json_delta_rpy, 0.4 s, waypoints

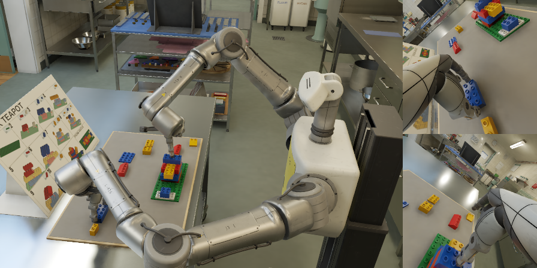R 542 -126 971, 2 -29 -96, 7 -96 29, 75, tips 9 -11 133, 16 112 134, 6 47 80, -11 44 71. L 698 188 878, 0 0 -100, -6 100 0, 39, tips 12 -13 134, 17 -87 135, 7 -48 68, -11 -46 60. Base. Camera 241 1046 1702, 14 -85 -50, -98 -18 3

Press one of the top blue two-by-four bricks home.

{"right": {"position": {"x": 0.7, "y": -1.4, "z": -13.4}, "rotation": {"roll": -1.0, "pitch": -0.1, "yaw": -0.1}, "grip": 0.70, "thumb": {"thumb_x": -0.1, "thumb_y": 2.1, "thumb_z": 1.1}, "index": {"index_x": 0.0, "index_y": 0.0, "index_z": 0.1}, "middle": {"middle_x": 0.0, "middle_y": 0.1, "middle_z": 0.0}, "ring": {"ring_x": 0.0, "ring_y": 0.0, "ring_z": 0.1}}, "left": {"position": {"x": 1.0, "y": 0.0, "z": -1.0}, "rotation": {"roll": 0.0, "pitch": 0.1, "yaw": 0.0}, "grip": 0.23, "thumb": {"thumb_x": 1.0, "thumb_y": -18.0, "thumb_z": -2.0}, "index": {"index_x": 0.5, "index_y": 18.1, "index_z": -2.8}, "middle": {"middle_x": 0.0, "middle_y": -0.1, "middle_z": 0.0}, "ring": {"ring_x": 0.0, "ring_y": 0.0, "ring_z": -0.1}}}
